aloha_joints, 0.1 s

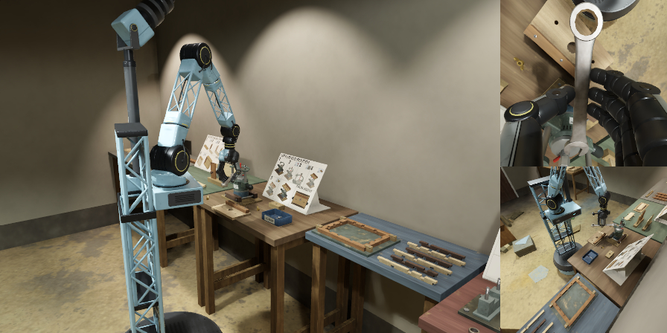R joints -41 22 -3 128 8 31 -116, 433 315 1023, -5 3 -100, -84 54 6, 17, tips 0 -24 175, 30 16 178, 0 16 178, -30 16 178. Torso joints 590. Base. Camera -189 -1561 1564, 36 90 -23, 93 -38 -1
[-0.709, 0.382, -0.045, 2.237, 0.142, 0.550, -2.027, 0.11, 0.000, -0.024, 0.175, 0.030, 0.016, 0.178, 0.000, 0.016, 0.178, -0.030, 0.016, 0.178, 0.590, 0.000, 0.000, 0.000]

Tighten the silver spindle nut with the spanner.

[-0.715, 0.380, -0.052, 2.227, 0.156, 0.552, -1.987, 0.01, 0.000, -0.003, 0.167, 0.030, 0.005, 0.174, 0.000, 0.005, 0.174, -0.030, 0.003, 0.173, 0.590, 0.000, 0.000, 0.000]
